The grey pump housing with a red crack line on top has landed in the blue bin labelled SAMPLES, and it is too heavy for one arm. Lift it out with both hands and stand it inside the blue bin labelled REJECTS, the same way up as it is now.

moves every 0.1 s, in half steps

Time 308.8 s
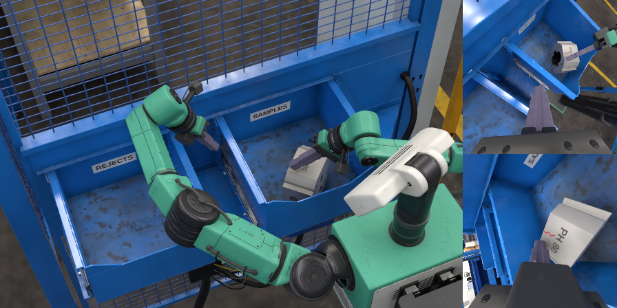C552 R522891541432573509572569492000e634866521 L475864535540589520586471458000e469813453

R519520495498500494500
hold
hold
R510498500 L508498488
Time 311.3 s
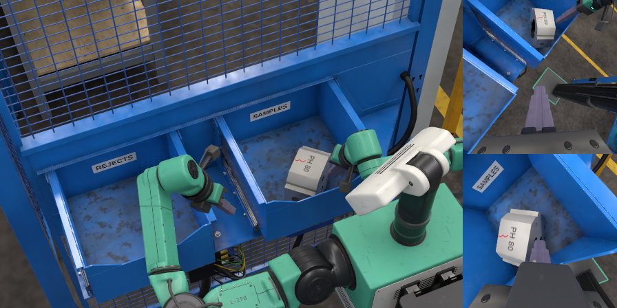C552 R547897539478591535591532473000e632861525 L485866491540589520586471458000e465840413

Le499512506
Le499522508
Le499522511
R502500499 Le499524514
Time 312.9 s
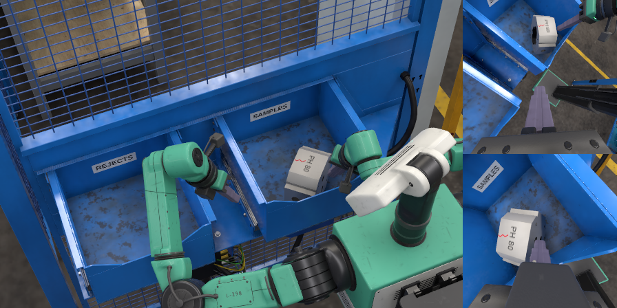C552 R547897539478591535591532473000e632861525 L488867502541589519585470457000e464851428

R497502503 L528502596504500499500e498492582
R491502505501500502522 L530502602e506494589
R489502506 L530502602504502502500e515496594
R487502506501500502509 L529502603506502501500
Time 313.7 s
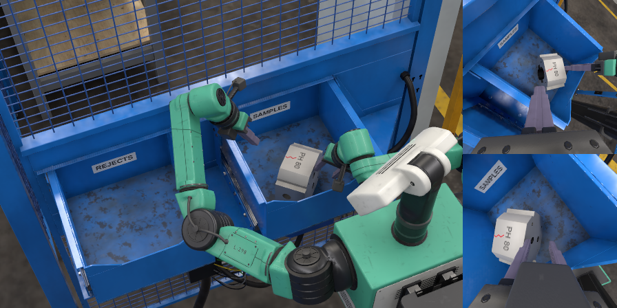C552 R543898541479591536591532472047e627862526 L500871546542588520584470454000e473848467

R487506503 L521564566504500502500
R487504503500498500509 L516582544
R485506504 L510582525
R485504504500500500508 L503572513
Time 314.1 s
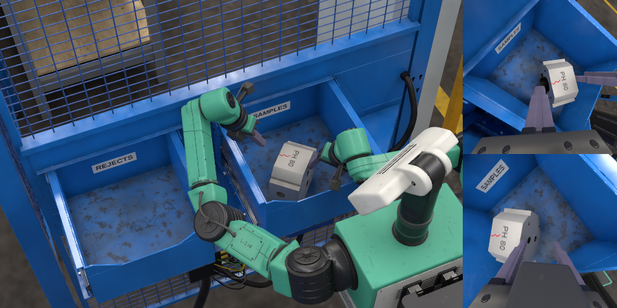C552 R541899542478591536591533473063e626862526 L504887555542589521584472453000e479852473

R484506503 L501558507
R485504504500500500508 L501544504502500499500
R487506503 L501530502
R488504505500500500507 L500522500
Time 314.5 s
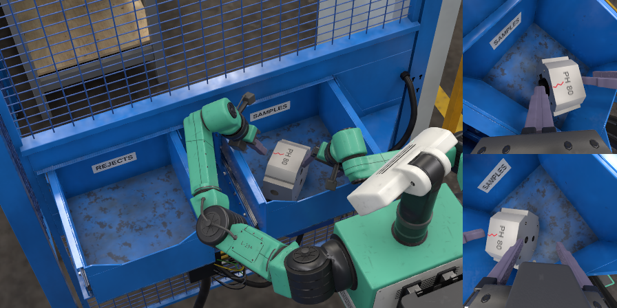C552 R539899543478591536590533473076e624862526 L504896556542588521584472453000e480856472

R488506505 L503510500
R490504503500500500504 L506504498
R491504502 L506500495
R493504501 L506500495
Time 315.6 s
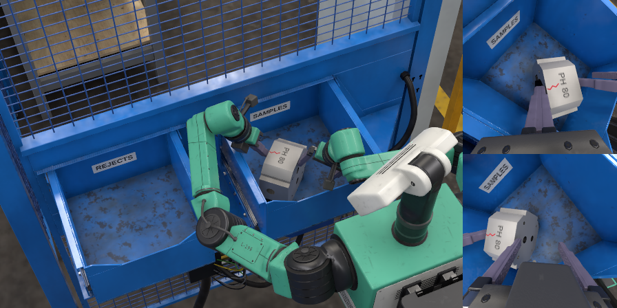C552 R537899544476590536590534473079e623862526 L505897556541588522584472454000e480857472

hold
hold
R496504501 L505498496
R493502504 L507498496
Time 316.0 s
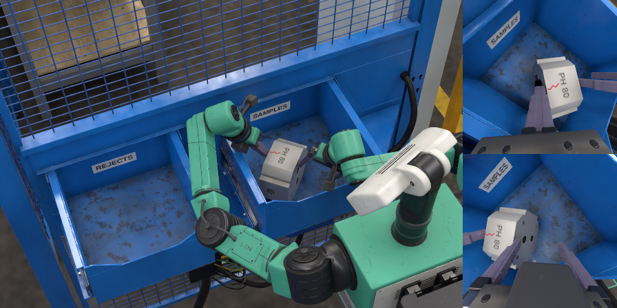C552 R537900544476590536590535473078e623863526 L505897556541588522584472454000e480857472

R490500503 L511500494
R488500505 L512500493
R488500505
R488498505 L513498494
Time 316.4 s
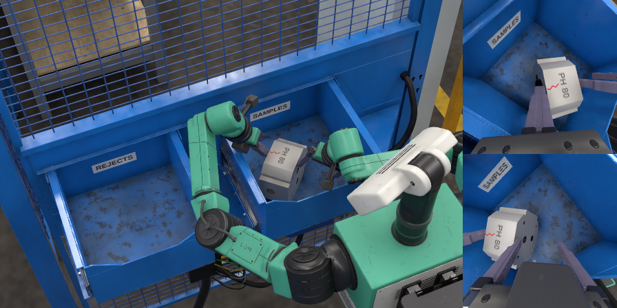C552 R537900544477591536590533473076e622862526 L505897556540589523585473454000e480857471

R488494505 L513494494
R488486505 L513488494
R488476505 L515478493
R488466505 L515468493
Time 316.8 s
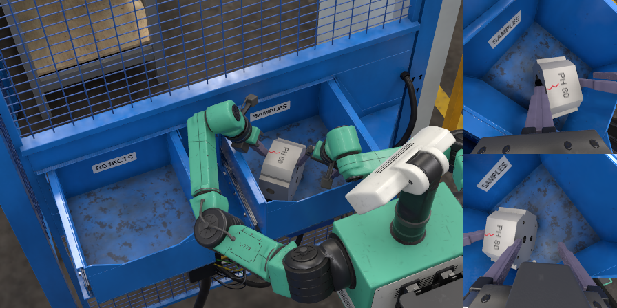C552 R537899544480592534591530473076e621862526 L505897556540589522585473455000e480857471

R490454500 L518454490
R493446495e495478509 L521448485
R495446494 L524452485
R493452498 L522458489
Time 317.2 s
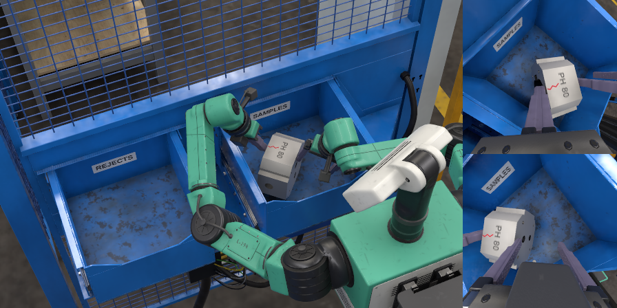C552 R536894544481592533592529472076e620859528 L505891556539589522585474455000e479854472

R491462502 L520466493
R490470503 L519474495
hold
hold
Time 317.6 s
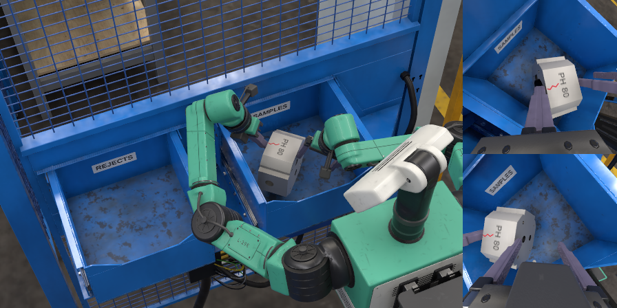C552 R536891544482592533592528472076e619858528 L505889556539589522585474455000e479853472

hold
L521480488
hold
hold
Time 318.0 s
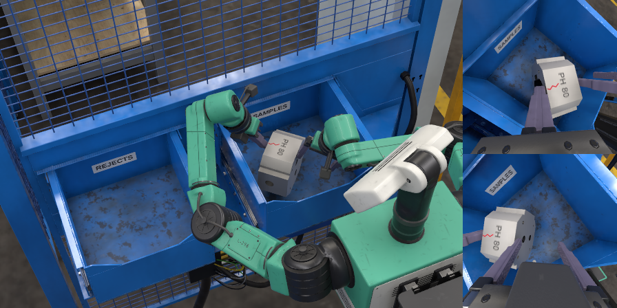C552 R537891544482592534592528472076e619858528 L505888556539589522585474455000e479853472

hold
R488478502 L522482492
R487474500 L525478490
R487464500506500513500 L525470487501506492500
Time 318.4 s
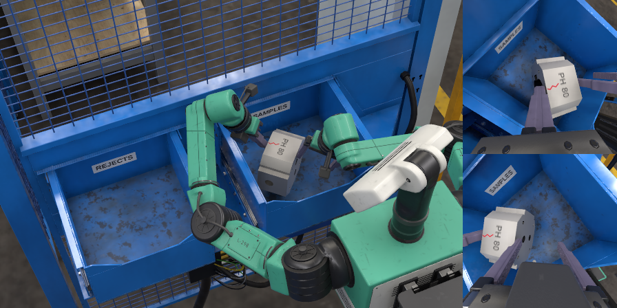C552 R536891544482593533592528472075e619858528 L505888556539590522585474455000e479853472

R486454499 L525460487
R487444500 L527448488
R487434500 L527438488
R488424502506498513500e497458513 L525426487501504492500
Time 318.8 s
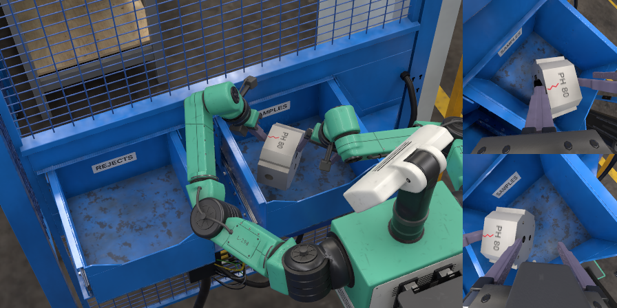C552 R536883544482593533592528472075e617855529 L504880556539590521585474455000e479850473

R488416502e506438516 L525418487
R488404502507496515500e509436514 L525408487501502492500
R488398502508494516500e510438509 L526402484501500492500
R490396500508492516500e508436506 L526398484504500492500e513466518
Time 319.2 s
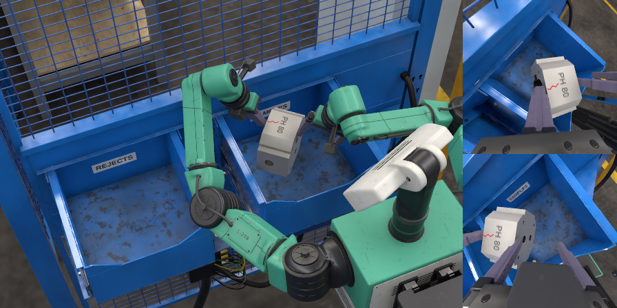C552 R536867544478592532592530476075e618842532 L504864555538590522587473458000e479842475

R488396502508492516500 L523398484504500492500
R480400498510492518500 L513402479501498492500
R467408491508490519500e493446498 L500410472502496490500
R445432481508486519500e482454497 L478432458502496490500e484470484
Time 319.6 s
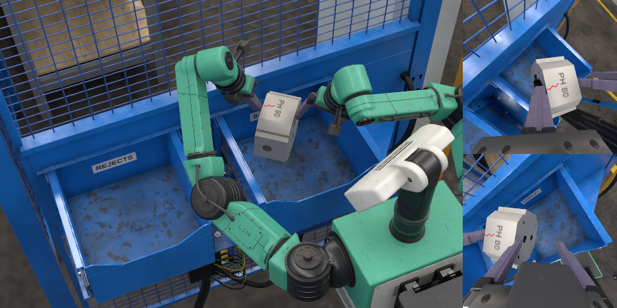C552 R533851544472590532592535483075e617831532 L500847552538589525589473463000e479834477

R426454470509486521500 L459454448504494492500e469480466
R415472464507484520500 L449472441504492492500e463490455
R412480464507482520500 L446480441501492492500
R415484467508482522500 L450484443501492492500
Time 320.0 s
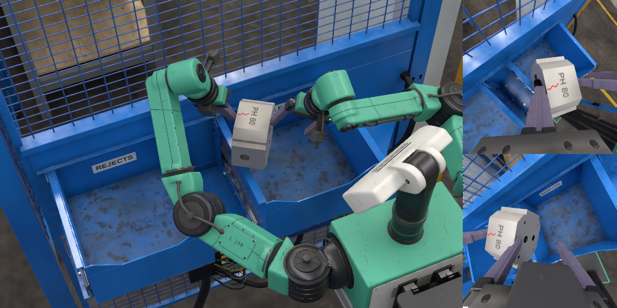C552 R517849537463588530591541495075e608828532 L484845542536589529592472472000e471832466

R419482468506484523500 L454484445501494492500
R422480466504484523500 L457484445501494492500e480496460
R421480464504482523500 L458482446502492493500e481492458
R418482464504482523500 L455482446502492493500
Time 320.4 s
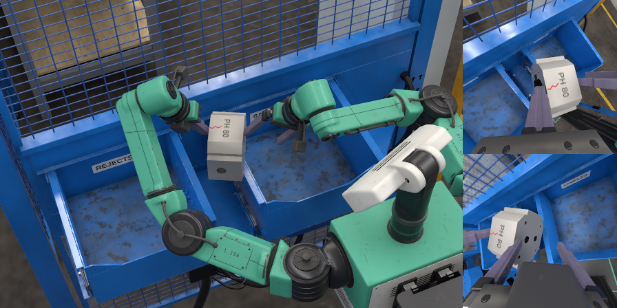C552 R501850531453585525588547507074e599829530 L468845532533589532594471481000e466832455

R416482461504484523500 L452482446504494492500
R416482461504484523500 L452484446504492492500
R417482463502482524500 L454484447502492493500
R417482463501482523500 L455484449502492493500
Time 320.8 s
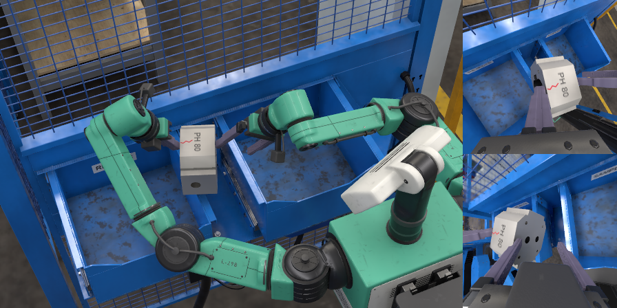C552 R484851524444580519582554517075e589830526 L452846521531588535595470491000e463832447

R420480463501484523500e453500474 L458484452503494495500
R427480465499486521500 L464484457503494495500
R435478466499486521500 L472484461504494492500
R446478469500488518500 L483484467505498493500
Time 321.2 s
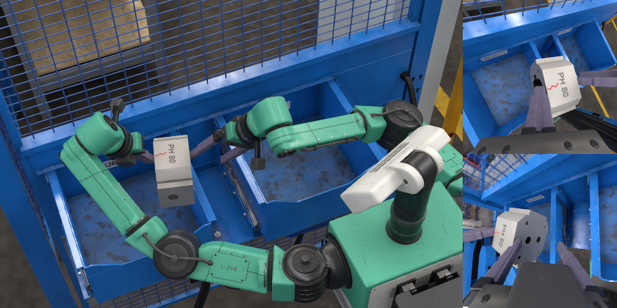C552 R470852518437577512577559526075e580830521 L438846513529588538595469499000e462830442

R455478475500490518500 L492482475503500495500
R466480478 L502482480503500495500
R475480482499496514500 L510482487
R484478484500496513500
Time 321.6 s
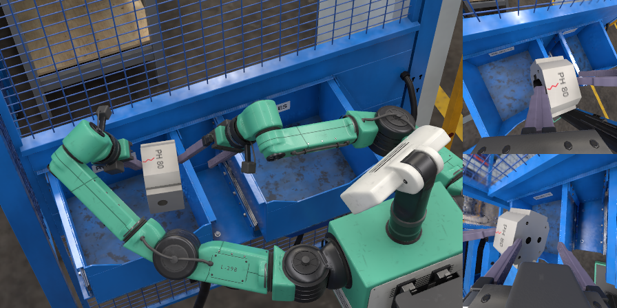C552 R464852516434575509574561528075e576831517 L433846509528588539595469502000e462829442

L526482497
hold
L530482499503504495500
hold
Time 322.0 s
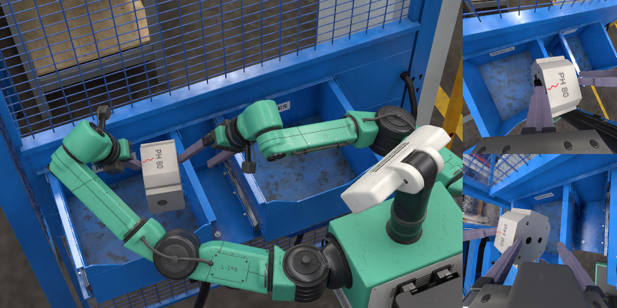C552 R464852516434574509573562529075e576831517 L433846509528588539595469502000e462829442

hold
hold
R494488489e492504494 L529490497e503504513
R495500488e492516494 L529502497e503516510
R497512490e491532492 L530514499e502530512
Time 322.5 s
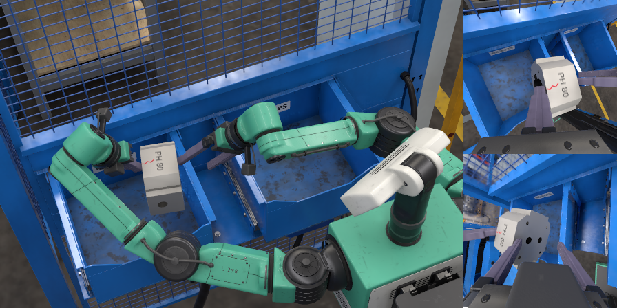C552 R464854515434574509573562529075e576832517 L433848509528588539595469502000e462831441

R495520491e492540494 L528524500e502538509
R495526491e493542495 L528530500e502540506
R494522489e492538494 L528524500e502536509
R495512488e491532492 L529514497e502530512
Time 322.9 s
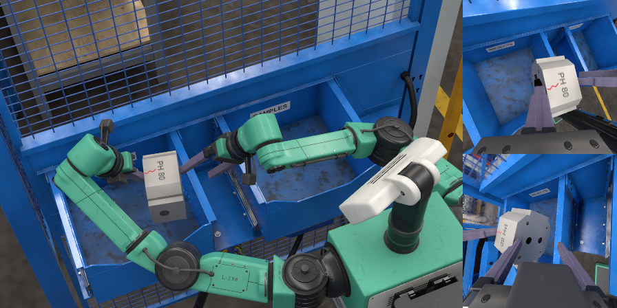C552 R464863516434574509573562529075e576841518 L433858509528588539595469502000e462840441

R495508488e491530492 L529510497e503528513
R495506488e491528492 L530510499e503526513
R497508490e492530494 L530512499e503528513
R495514491e492536494 L528518500e503534513
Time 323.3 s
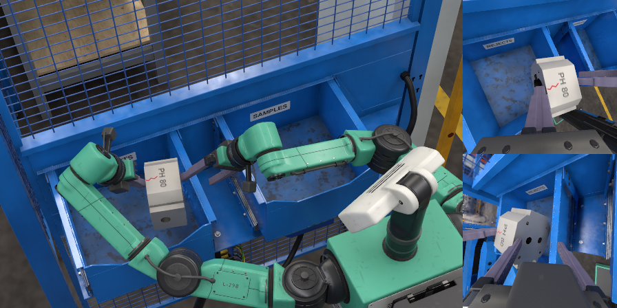C552 R464870515434574509573562529075e576848518 L433864509528588539595469502000e462846441

R495518491e491540492 L528522500e502536512
R494520489e491540492 L527522501e503536510
R494516489e491538492 L527518498e503536510
R494516489e492536494 L529518497e502536512
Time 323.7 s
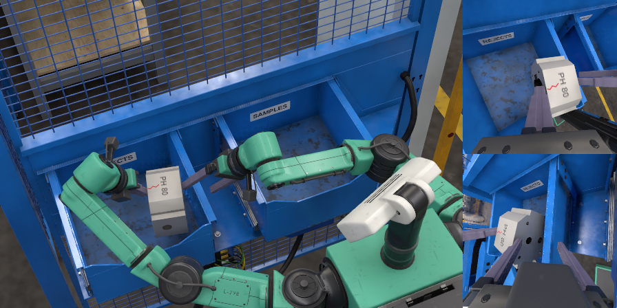C552 R464879516434574509573562529075e576857518 L433873509528588539595469502000e462855441

R495510488e492532494 L529512497e503530513
R495512488e492534494 L528516500e503530513
R495514491e491536492 L528516500e503534513
R495506491e490532491 L527510501e506532516
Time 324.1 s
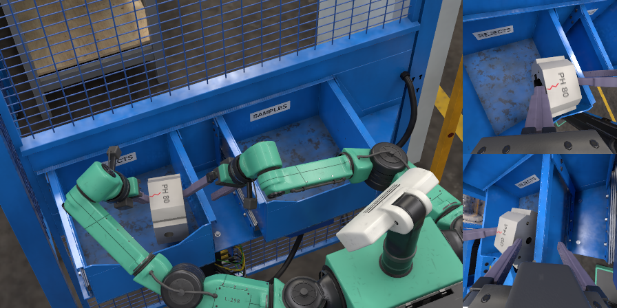C552 R464886515434574509573562529075e576864518 L433880509528588539595469502000e462863441

R494492489 L527496501e504514517
R494480489
L529478497506506495500
hold
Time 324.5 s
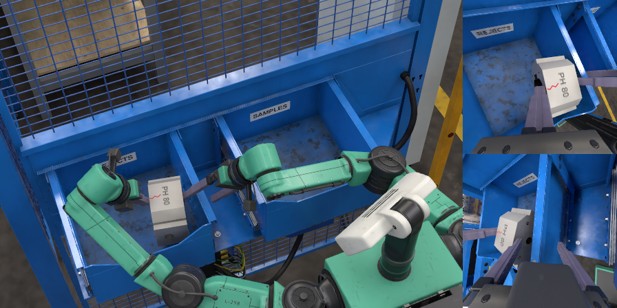C552 R464888515434574509573562529075e576867517 L433882509528588539595469502000e462865442

hold
L527484501
hold
hold
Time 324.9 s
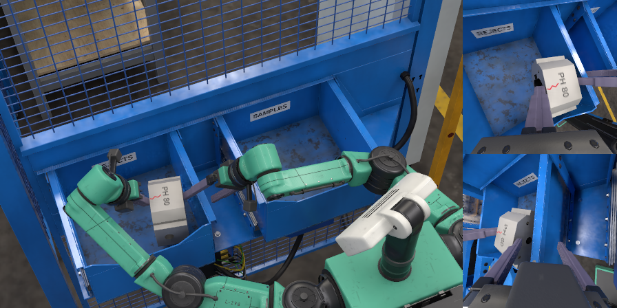C552 R464888515434574509573562529075e576867517 L433882509528588539595469502000e462865441

hold
R493484485 L525484495
R487488482499500508500 L522490492
R482496478498500507500 L517498489
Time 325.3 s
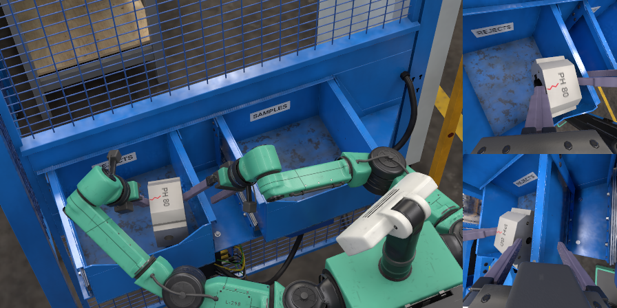C552 R463889515434574509573561529075e575867517 L432883508528588539595469502000e462865441

R481500477498500507500 L513504487
R481504474499500506500 L514508486
R481506474 L514508486
R484508477499500508500 L517508486
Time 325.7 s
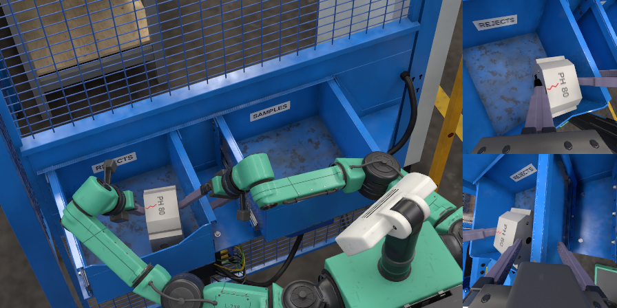C552 R460894512436576510575560529075e572868514 L429888505528588539595469502000e462868438

R486508480499500508500 L521510491
R489504483 L522508495
R490500485499500508500 L523504496
R491498486 L527500498
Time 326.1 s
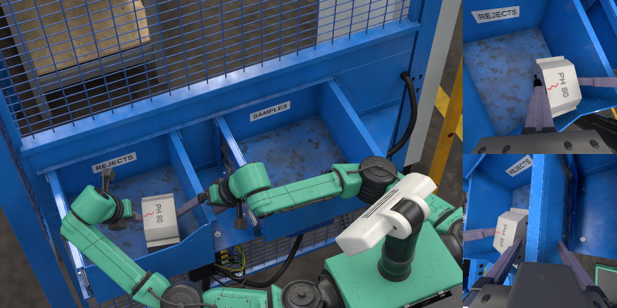C552 R459899510437577510576559528075e571870513 L428894504528588539595469502000e462870435

R493496488 L528498500
R494492489 L528494500
R494490489 L528492500
R497488490499498508500 L528490500
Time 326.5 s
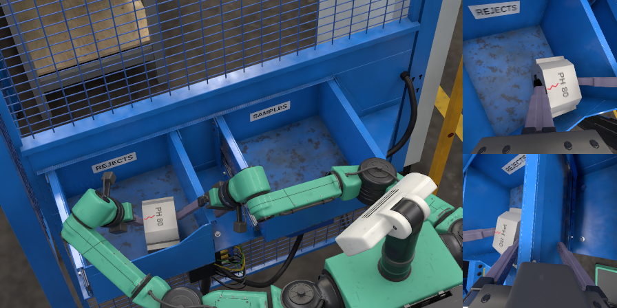C552 R459902510437577510576559528075e571872513 L428897504527588539595469502000e462871434

R497486490 L527488498502506493500
R498486491499500506500 L526488500
R498488491 L524488501502504496500
L523488499
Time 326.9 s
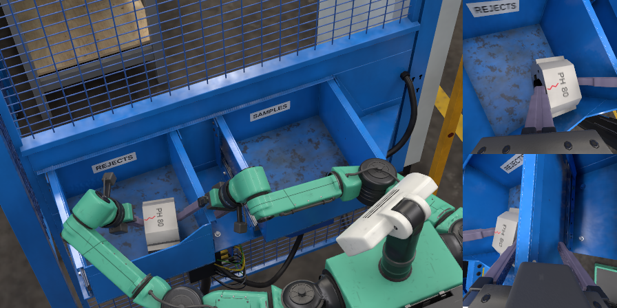C552 R459903510437577510576558528076e571872513 L428897504527588539595469502000e462871434

hold
hold
R499488493 L516490500502504496500
R503488495500500503500 L509492498502502499500
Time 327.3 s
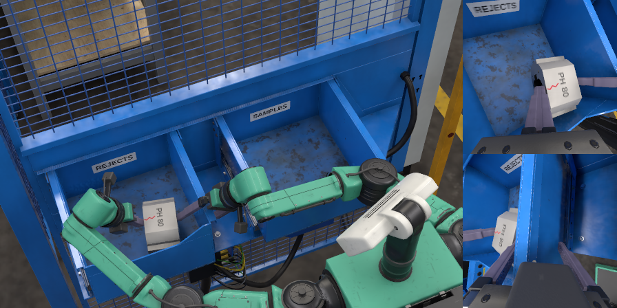C552 R459903510437577510576559528078e571872513 L428897504527588538595469502000e462871435

R506488495 L500492497
R506488495501500502500 L493492495500500500500
R512488498 L489490496
R514480498 L489482499501500502500
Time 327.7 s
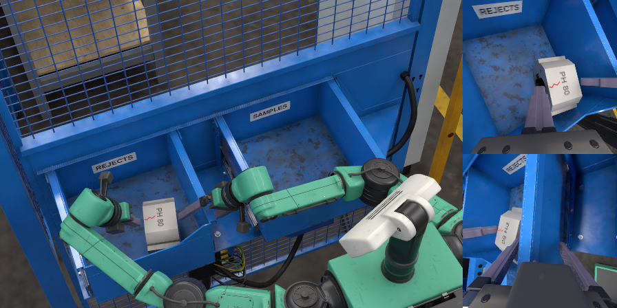C552 R461900509437577511576559528080e571872513 L426895503527588538595470502000e462869438

R522470498 L487470497504498502500
R529458494 L488456492505496503500
R534444490e516470513 L488442489508494506500
R535432489 L490434485513492510540
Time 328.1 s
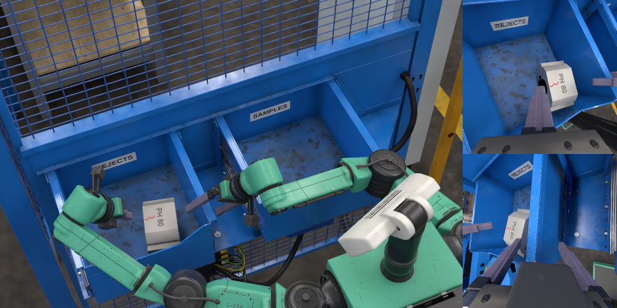C552 R467890508436576511575559528080e575868516 L422885502523587544596473504000e462865439

R538420489 L492432478520488515540
R542414488 L494436471524486516540
R548420483 L496446464524486514540
R553430482 L500456459521488513540
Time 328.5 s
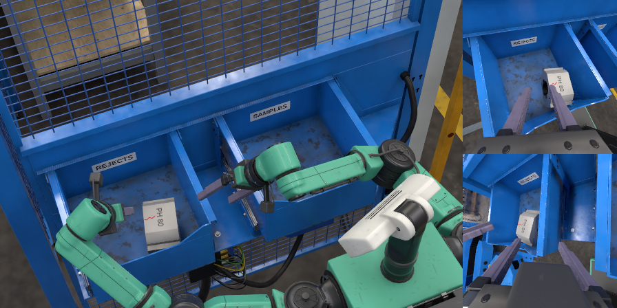C552 R476873505436576511575559528080e578861519 L420873495508580560598482510055e462867426

R550442485 L502466462517490512540
R544452487 L502472467516492510500
R535462492 L501478473514494507500
R525472492 L502484480509496505500
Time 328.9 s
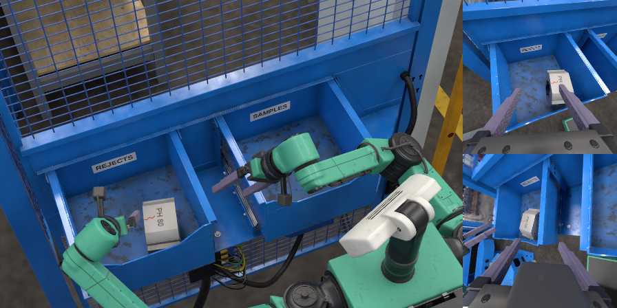C552 R484864503436576511575559528080e582857520 L420867489498573568598488515080e465867412

R515484496 L503490487507498502500
hold
L503498500500500500500
hold
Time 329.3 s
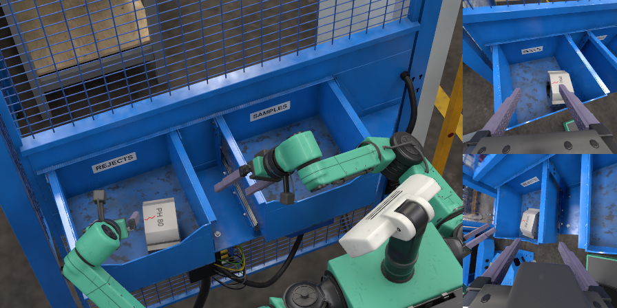C552 R485863503437577511576559528080e582856520 L420867488498572569598489515080e466867409

L504498499
hold
hold
hold
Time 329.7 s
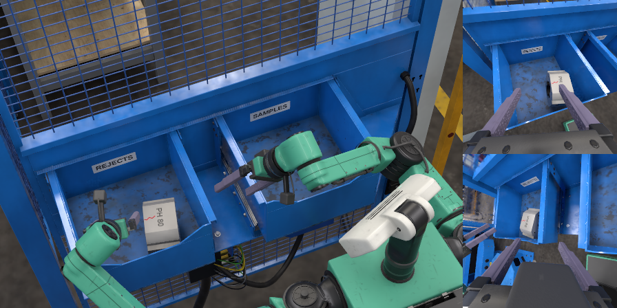C552 R485863503437577511576559528080e582856520 L420867488498572569598489515080e466867409

hold
hold
hold
hold
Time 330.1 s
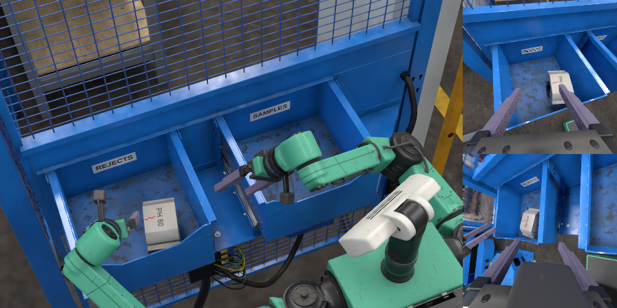C552 R485863503437577510576559528080e582856520 L420867488498572569598489515080e466867409

hold
hold
hold
hold
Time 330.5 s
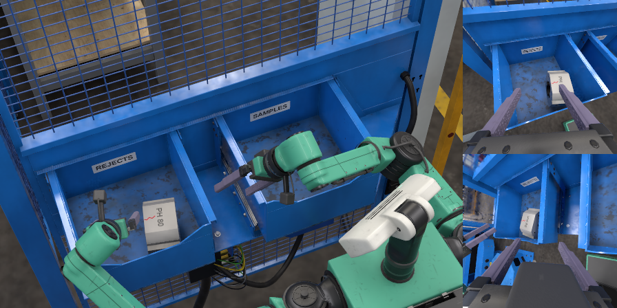C552 R485863503437577511576559528080e582856520 L420867488498572569598489515080e466867409

done
